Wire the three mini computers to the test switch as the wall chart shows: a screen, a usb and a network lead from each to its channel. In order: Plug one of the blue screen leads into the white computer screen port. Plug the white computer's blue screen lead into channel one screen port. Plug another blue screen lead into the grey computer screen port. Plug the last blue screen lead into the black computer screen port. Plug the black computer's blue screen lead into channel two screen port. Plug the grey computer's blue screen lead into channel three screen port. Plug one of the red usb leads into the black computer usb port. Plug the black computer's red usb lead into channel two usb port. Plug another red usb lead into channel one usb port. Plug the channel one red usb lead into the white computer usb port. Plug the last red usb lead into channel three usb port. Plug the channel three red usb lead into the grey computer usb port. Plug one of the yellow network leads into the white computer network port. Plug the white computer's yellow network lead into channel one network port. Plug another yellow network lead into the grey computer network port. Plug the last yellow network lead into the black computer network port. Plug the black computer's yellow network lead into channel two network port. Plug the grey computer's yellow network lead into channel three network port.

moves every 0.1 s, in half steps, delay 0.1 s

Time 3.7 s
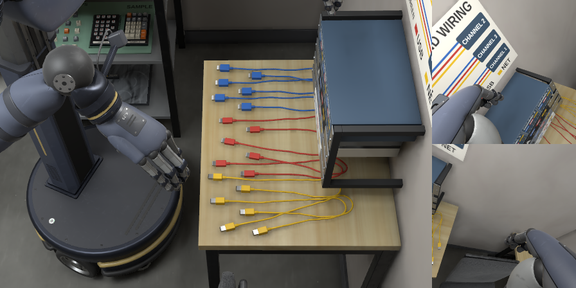C557 R466733393500600500590500457096t515488623i521606624m504606625r487607622l472604602e379729391 L536731482500600500410500543096t515512623i521394624m504394625r487393622l472396602e511720564

R501544501e500542500 L500544500e500542500
R501554501e494546500 L500554500e501552501
R500554500e496548501 L500554500e501552501
R499540501e497538500 L499540501e501542501
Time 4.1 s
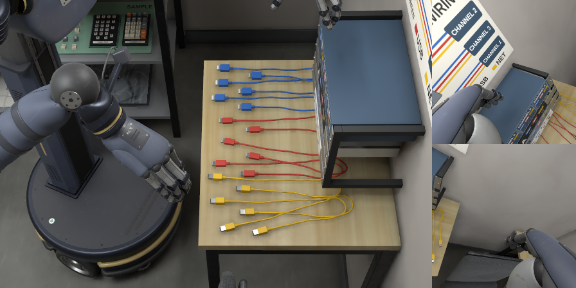C557 R467743393500600500590500457096t515488623i521606624m504606625r487607622l472604602e378739391 L536741482500600500410500543096t515512623i521394624m504394625r487393622l472396602e511730564

R499538501e500538500 L499538501e500538500
R499538501e501540499 L499540501e500540500
R500544500e500544500 L501544501e500544500
R500546500e500546500 L501544501e500544500
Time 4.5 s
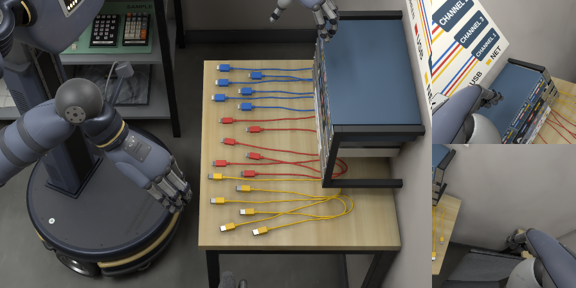C557 R467752393500600500590500457096t515488623i521606624m504606625r487607622l472604602e378748391 L536750482500600500410500543096t515512623i521394624m504394625r487393622l472396602e511739565

R500544500e500546500 L500546500e500544500
R500542500e500544500 L499544499e500544500
R500538500e503542500 L500538500e500540500
R500540500e503542500 L500538500e500540500
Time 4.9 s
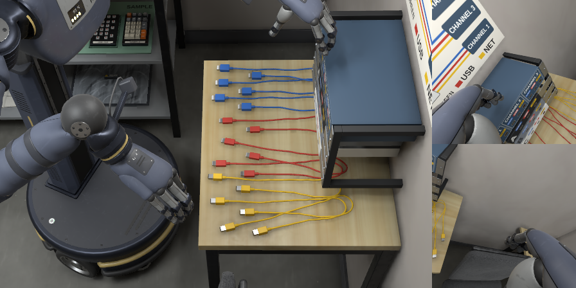C557 R467762393500600500590500457096t515488623i521606624m504606625r487607622l472604602e378757391 L536760482500600500410500543096t515512623i521394624m504394625r487393622l472396602e511748565

R500542500e500542500 L500542500e500544500
R500542500e500542500 L500542500e500542500
R500542500e500542500 L500542500e500542500
R499544501e500542500 L499542501e500544500
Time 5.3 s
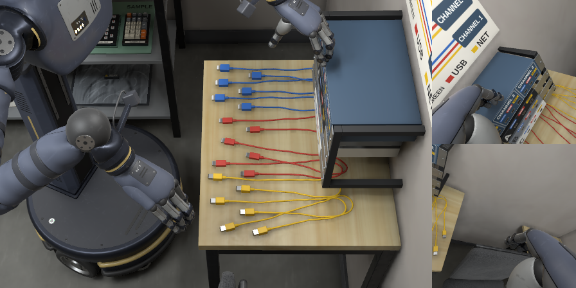C557 R467771393500600500590500457096t515488623i521606624m504606625r487607622l472604602e378766391 L536769482500600500410500543096t515512623i521394624m504394625r487393622l472396602e511757565

R499544501e500544500 L499544501e500546500
R500540500e503544500 L500540500e500542500
R501532501e508540500 L500540500e500538497
R506522500e508530500 L504542499e500532497
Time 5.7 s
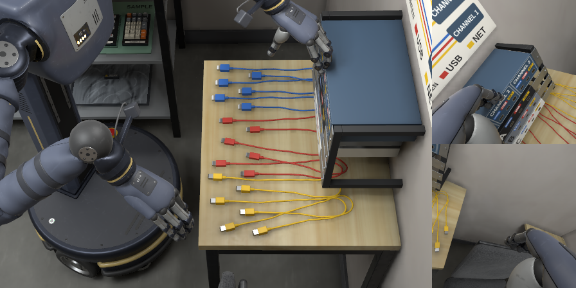C557 R466779394500600500590500457096t515488623i521606624m504606625r487607622l472604602e379775391 L535774482504600498410504543096t515512623i521394624m503391623r487393622l472396602e511765565

R508512497
Lm501505504
L508536500m502505504
Lm502505504
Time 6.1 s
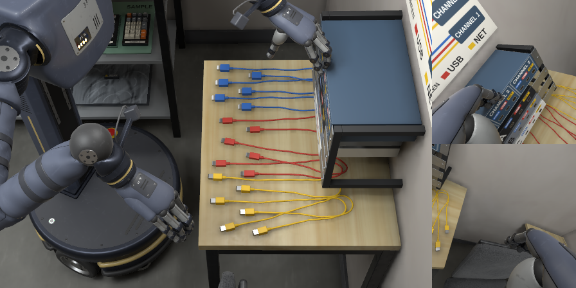C557 R466780394500600500590500457096t515488623i521606624m504606625r487607622l472604602e379777391 L535774482506600497410506543096t515512623i521394624m503391623r487393622l472396602e511766565

Lm502505504
Lm501502501
Li499500500m500506502
Li498500500m500523499r500516501l500505502
Li496500500m501552483r500543492l502529507
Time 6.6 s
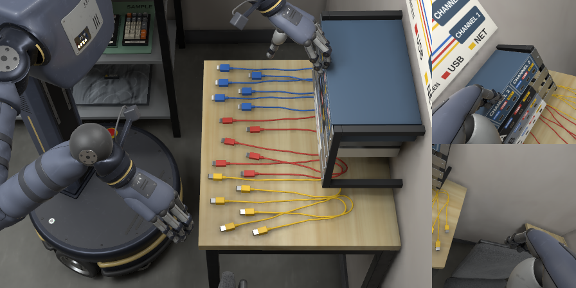C557 R466780394500600500590500457096t515488623i521606624m504606625r487607622l472604602e379777391 L536774482506600497410507543096t515512623i520394624m503392622r487396622l472397603e511766565

Li495500500m503564461r502563465l506558492
Lm503545455r502559448l507559464
R501500501 Lm502516468r503527453l505535455
Lr501504476l501509468
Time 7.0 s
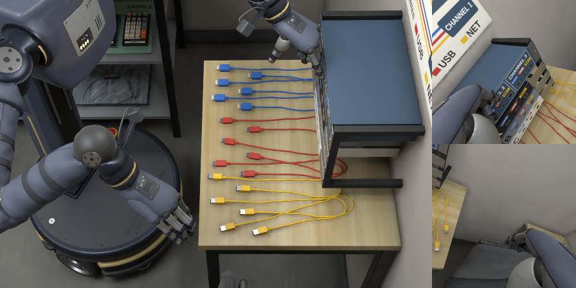C557 R467780393500600500590500457096t515488623i521606624m504606625r487607622l472604602e380777391 L537779482501600500410501543071t515512623i515396624m506455579r490460573l479462575e511768565

Lm500501495l500500488
Lr500500498
Ri499500500m500496500 Ll501500498
Ri497500500m500476497r500484501l500495502 Ll501500498
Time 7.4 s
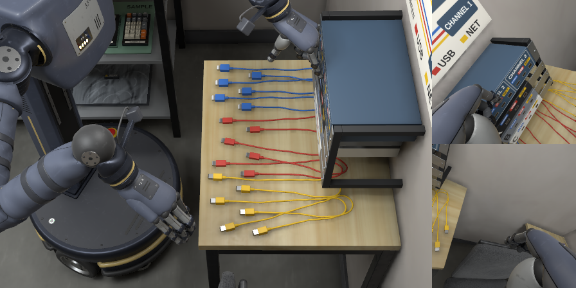C557 R467780393500600500590500457096t515488623i521606624m504604625r487606622l472604602e379777391 L536779482500600500410500543071t515512623i515396624m506456574r490460566l479462563e511768564

Ri496500500m501449480r500456492l502471507
Ri495500500m502444456r502437465l506442492 Ll500500498
Rm502464456r503451448l507441464
Rm501487472r502477456l505465455
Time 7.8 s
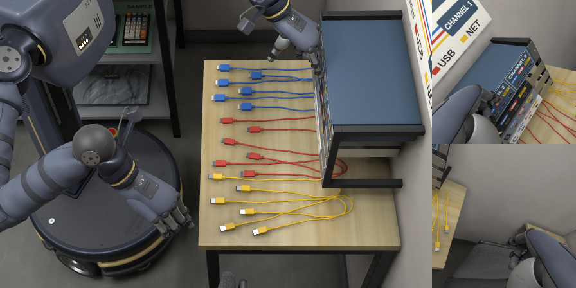C557 R467780393500600500590500457072t515488623i515605624m506545582r490540581l479540584e379777391 L536778482500600500410500543071t515512623i515396624m506456574r490460566l479462561e511767564

Rm501497491l501491465 Ll500499499
Rm500499495r500500495l500500488
Rr500500498l501500498
Rr500500498l501500498
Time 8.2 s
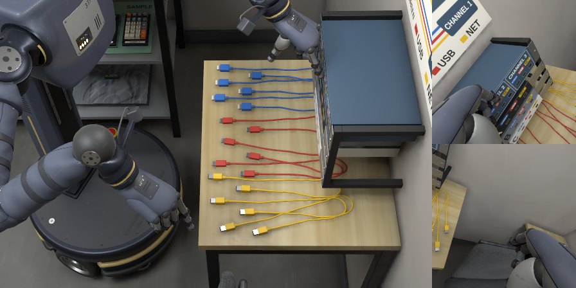C557 R467780393500600500590500457072t515488623i515605624m506544575r490540568l479538562e379777391 L536778482500600500410500543071t515512623i515396624m506456574r490460566l478461560e511767564

hold
Rr500500498
Rl500500499
Rr500501499
Rt500502500i500496501 Lt500498501i500502501
R506504511504500501500t500510502i500485502 L489510506501504499500t500490501i500510501
R512512525510500504500t500512501i500483501 L470522513503512494500t500488501i500512501
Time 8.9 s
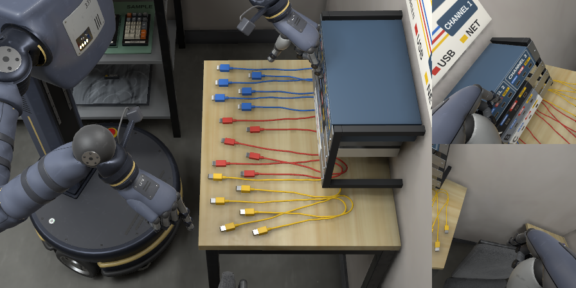C557 R467781395499600502590502457061t515493624i515596625m506544575r490540566l479539560e380777391 L534780482501600501411501545064t515508624i515403626m506456574r490460566l478461560e511768565

R524524546516500507500t500515501i500486501 L451540522506520491500t500486501i500512497
R536532566521498510500t500511500i500489500 L434556530507526490500i500510490
R540538576526498514500t500512500i500488500 L423564536507532487500i501513482
R540540579528498514500t500512500i500489500 L421566537507534487500t500500497i501511485
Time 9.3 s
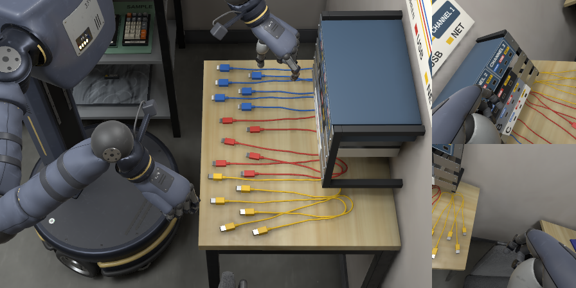C557 R474788410491598519590516459038t515509625i515580626m506544575r490540566l479539560e390781392 L520792489511599504422506563043t515496625i516420612m506456574r490460566l478461560e511776574

R540540579527500513500t500511500i500488500 L420566536508532489500t500496493i501510491
R540540579527500513500t500510500i500489500 L418564535508532489500t500490486i500503498
R540540579527498513500t500509500i500494500 L418564535508532489500t500489484i500505500e493526541
R540542579528498514500t500509500i500495500 L420566536508532489500t500490487
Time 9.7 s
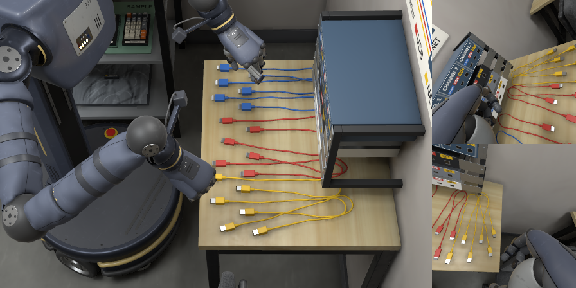C557 R482796425483592536588531464022t515519625i515569626m506544575r490540566l479539560e403786396 L505804496520598506438508578030t516486613i516426607m506456574r490460566l478461560e510783583

R539542577528500514500t500503499i500493498m500500499r500500499l500501499 L432556532507528490500t501491494
R539540577527500513500t500500499i500498500m500500499 L449540523506522491500t500499500i501504499r500500499
R532534565523500508500t500503499i500497499 L472522512504512496500t500502500i500501500r500499500
R523524548517500506500t501514497i502488497m500500498r500500498l500500498 L490510504t501497499
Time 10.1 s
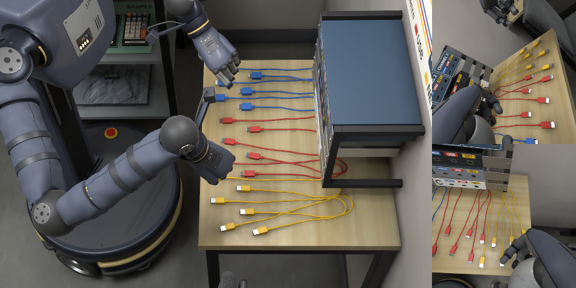C557 R490804443474580554584546472015t515524624i516565625m506543574r490540565l478539559e414792401 L494813501528596506452508587024t516482608i517431607m506456574r490460566l478461560e508788588

R513514527510500504500t502524494i503478492m500500497r500500497l501500497 Lt500497498i500502500
Rt499500501i499504501m500500501r500500501l501500501 Lt501491497i502508497m500500497r500500497l500500498
Rt499492503l500500502 Lt500498500i500499500m500500501r500501500l501500500
Rr500500502l500500502 Lm500500501
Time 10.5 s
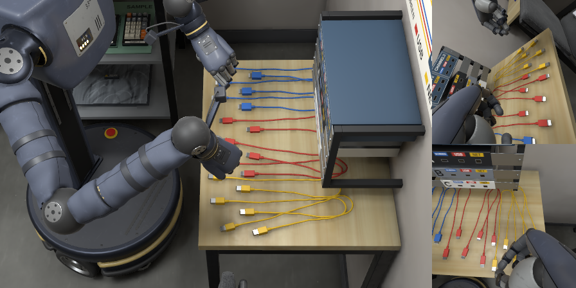C557 R491805445472578556584548474005t515532623i516561624m506543573r490540565l479539559e416794403 L494813501527596506452508587015t517475605i518435606m506456573r490460565l479461559e508788588

R500500500r500500501 Ll500500501
Re496486493
Re486462480
Re480444475
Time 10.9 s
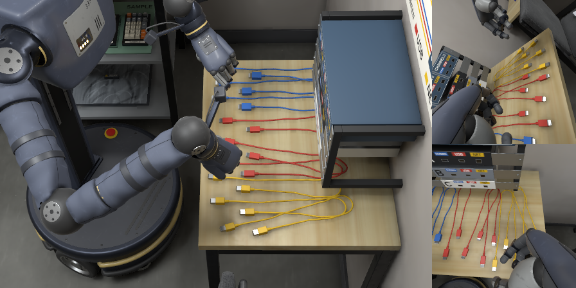C557 R491805446472578556584548474013t515527625i515566625m506544574r490540566l479539559e414790401 L494813501527596506452508587019t516477606i517430607m506456574r490460566l478461560e508788588

Re483440478
Re483440480
Re483440483
Re489444489
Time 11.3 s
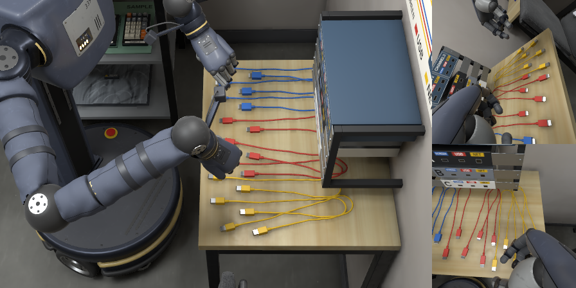C557 R491805445472578556584548474013t515527625i515566625m506544574r490540566l479539559e411777397 L494813501527596506452508587019t516477606i517430607m506456574r490460566l478461560e508788588

Re487442490
Re489444492
Re491444497 Le500500500
Re494444500
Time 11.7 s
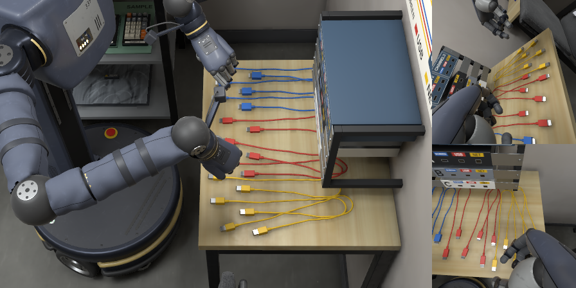C557 R491805446472578556584548474013t515527625i515566625m506544574r490540566l479539559e408765395 L494813501527596506452508587019t516477606i517430607m506456574r490460566l478461560e508788588

Re494442503
Re497444506
Re500446508
Re499446510
